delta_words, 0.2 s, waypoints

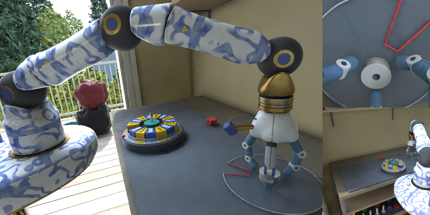R 218 286 366, 0 100 0, 52 0 85, 59, tips 0 -37 146, 33 19 146, -32 19 146. Base. Camera 318, -3 29 96, 100 10 0

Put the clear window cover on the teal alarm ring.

R right 0 tipaway 0 close 15t500505500i495497500m505497500 B500499500
